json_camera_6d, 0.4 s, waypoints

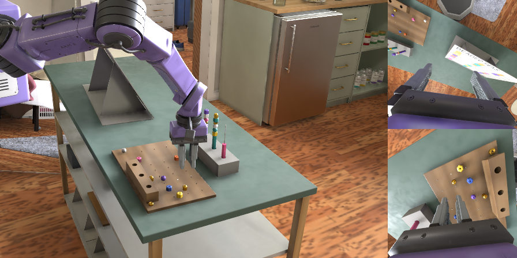R -19 94 1250, -4 89 45, -97 6 -21, 20. L -232 -388 1466, -4 89 45, -63 -37 68, 94. Base. Camera 721, 4 -89 -45
{"right": {"position": [-0.019, 0.094, 1.250], "rotation": [0.220, 0.448, -0.867, -0.975, 0.064, -0.214], "gripper": 0.020}, "left": {"position": [-0.232, -0.388, 1.466], "rotation": [-0.773, 0.261, -0.578, -0.633, -0.371, 0.679], "gripper": 0.094}, "base": [0.000, 0.000, 0.000]}

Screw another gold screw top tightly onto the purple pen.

{"right": {"position": [-0.024, 0.132, 1.231], "rotation": [0.420, 0.422, -0.804, -0.907, 0.154, -0.393], "gripper": 0.020}, "left": {"position": [-0.233, -0.388, 1.466], "rotation": [-0.773, 0.261, -0.578, -0.633, -0.372, 0.679], "gripper": 0.094}, "base": [0.000, 0.000, 0.000]}
